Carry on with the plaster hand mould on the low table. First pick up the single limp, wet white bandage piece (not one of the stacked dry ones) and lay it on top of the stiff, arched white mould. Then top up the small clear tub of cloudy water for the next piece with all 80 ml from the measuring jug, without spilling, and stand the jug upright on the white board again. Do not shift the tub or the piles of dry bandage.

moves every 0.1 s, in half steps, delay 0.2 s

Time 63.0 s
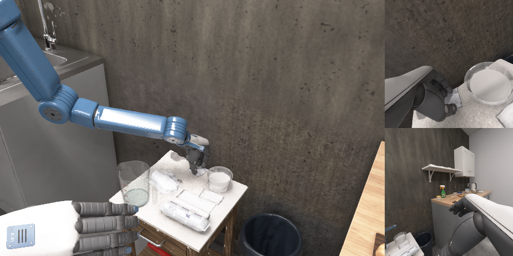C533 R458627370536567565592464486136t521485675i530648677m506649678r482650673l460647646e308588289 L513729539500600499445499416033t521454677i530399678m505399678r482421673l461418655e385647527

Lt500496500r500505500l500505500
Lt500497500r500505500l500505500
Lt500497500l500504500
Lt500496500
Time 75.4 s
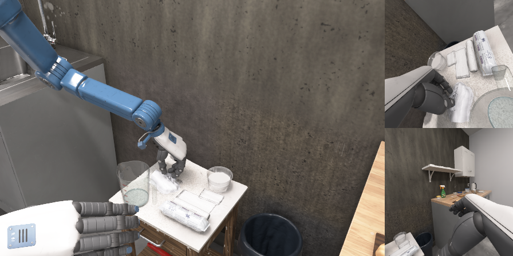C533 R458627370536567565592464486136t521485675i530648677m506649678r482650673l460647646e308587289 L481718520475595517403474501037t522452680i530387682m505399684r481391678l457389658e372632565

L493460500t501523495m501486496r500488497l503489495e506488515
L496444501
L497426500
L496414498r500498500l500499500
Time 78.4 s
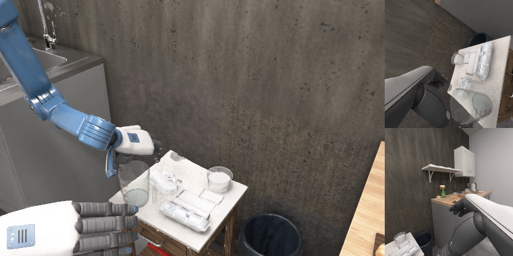C533 R458627370536567565592464486136t521485675i530648677m506649678r482650673l460647646e308588289 L457685489478587545411500455136t521516675i530351677m505351678r482350673l460354647e371648533

L493558515500502497500e446510470
L494556512500502497500
L494550512
L494542512
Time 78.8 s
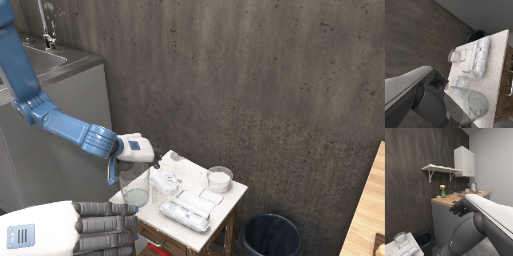C533 R458627370536567565592464486136t521485675i530648677m506649678r482650673l460647646e308588289 L457695491477587545410500455136t521516675i530351677m505351678r482350673l460354647e360650527

L494532509
L496518505
hold
hold
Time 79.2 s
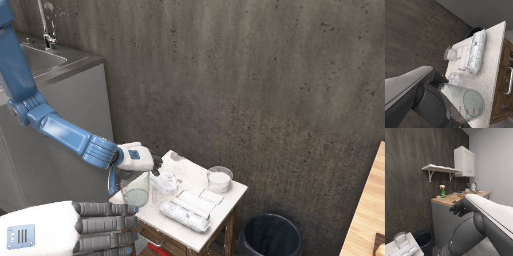C533 R458627370536567565592464486136t521485675i530648677m506649678r482650673l460647646e308588289 L456705493478586545410500456136t521516675i530351677m505351678r482350673l460354647e357650527

hold
Lt500496501i500506501m500504500r500504500l500503502
Lt500493501i500510501m500508500r500507500l500506503
Lt500491501i500511500m500511500r500510500l500508504
Lt500490501i500510500m500511501r500510500l500507503
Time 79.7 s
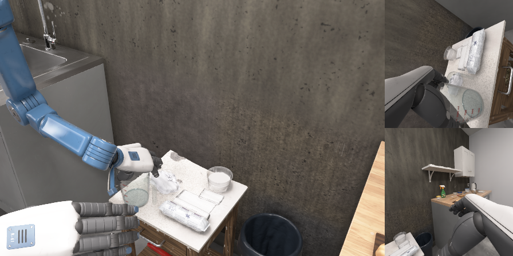C533 R458627370536567565592464486136t521485675i530648677m506649678r482650673l460647646e308588289 L455706493478587545410500456136t521514676i530356678m505353677r482352673l460356647e356650528

Lt500490500i500510500m500510500r500510500l500505502
Lt500489500i500510500m500510500r500510500l500505502
Lt500502500i500505500m500511500r500511500l500506503
Lt500496501i500502500m500501500r500507500l501506503
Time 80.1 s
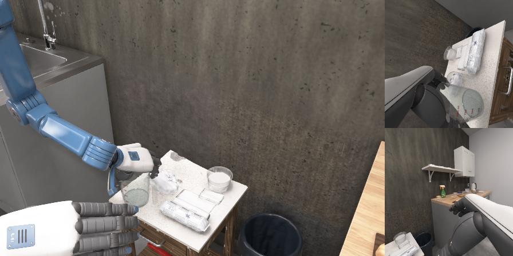C533 R458627370536567565592464486136t521485675i530648677m506649678r482650673l460647646e308588289 L455706493478587545410500456112t521502677i530370678m505367678r482365673l460365651e356650528

Lt500485502i500505501
Lt500473501i500508501m500501500
L498492501t500474501i500511501m500505500r500503500
L498482501i500513501m500507500
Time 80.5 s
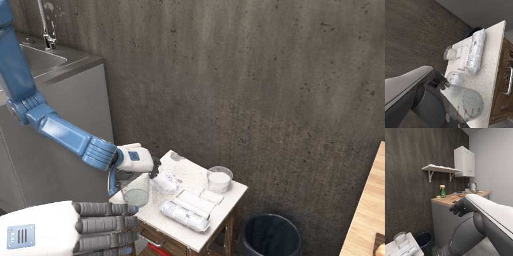C533 R458627370536567565592464486136t521485675i530648677m506649678r482650673l460647646e308588289 L455706493478587545410500456109t522500677i530371678m505368678r482373673l462373655e356650528

L498466501t500478501
L498454501i500514500
L500446500t499478500e517498503
L500444500
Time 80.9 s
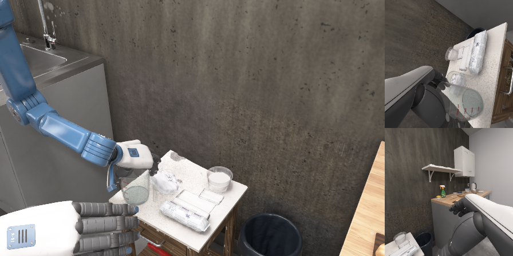C533 R458627370536567565592464486136t521485675i530648677m506649678r482650673l460647646e308588289 L455701493478587545410501456107t522498677i530370678m505368678r482373673l462373655e356650528

L500448500
L498458501
L498472501
hold
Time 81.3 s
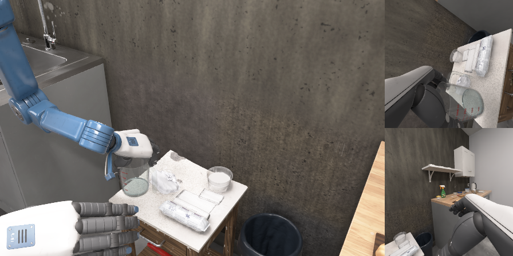C533 R458627370536567565592464486136t521485675i530648677m506649678r482650673l460647646e308587289 L456690493479587545410501456107t522499677i530371678m505369678r482373673l462373655e358649529

hold
hold
L520496497499506498500
L544494495495512496500e513504488
